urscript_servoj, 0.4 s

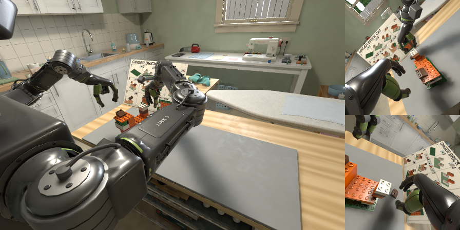R joints 88 5 -80 55 96 -62 -20, 587 89 115, -2 2 -100, 39 92 1, 34, tips 16 25 124, 23 74 125, 6 74 125, -10 40 65, -22 39 59. L joints 76 56 -50 134 67 -99 59, 411 192 187, 3 0 -100, -99 13 -3, 45, tips 15 -17 124, 23 -77 126, 6 -77 125, -10 -40 65, -22 -40 57. Torso joints 375. Base. Camera 0 -407 490, 72 47 -51, 52 -86 -6
servoj([1.5420, 0.0851, -1.3980, 0.9657, 1.6748, -1.0745, -0.3422]) # right
rq_move(164) # right
set_thumb([0.016, 0.025, 0.124]) # right
set_index([0.023, 0.074, 0.125]) # right
set_middle([0.006, 0.074, 0.125]) # right
set_ring([-0.010, 0.040, 0.065]) # right
set_little([-0.022, 0.039, 0.059]) # right
servoj([1.3230, 0.9704, -0.8730, 2.3314, 1.1759, -1.7253, 1.0336]) # left
rq_move(135) # left
set_thumb([0.015, -0.017, 0.124]) # left
set_index([0.023, -0.077, 0.126]) # left
set_middle([0.006, -0.077, 0.125]) # left
set_ring([-0.010, -0.040, 0.065]) # left
set_little([-0.022, -0.040, 0.057]) # left
set_torso([0.375])
set_base([0.000, 0.000, 0.0000])

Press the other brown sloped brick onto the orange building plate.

servoj([1.4568, -0.0439, -1.4069, 0.7614, 1.6184, -0.9705, -0.3895]) # right
rq_move(136) # right
set_thumb([0.015, 0.016, 0.124]) # right
set_index([0.023, 0.077, 0.126]) # right
set_middle([0.006, 0.077, 0.125]) # right
set_ring([-0.010, 0.040, 0.066]) # right
set_little([-0.021, 0.039, 0.060]) # right
servoj([1.2698, 1.1802, -0.7748, 2.3177, 1.3036, -1.6312, 0.8741]) # left
set_thumb([0.015, -0.016, 0.124]) # left
set_middle([0.007, -0.077, 0.125]) # left
set_little([-0.022, -0.040, 0.059]) # left
set_base([0.000, 0.000, 0.0002])
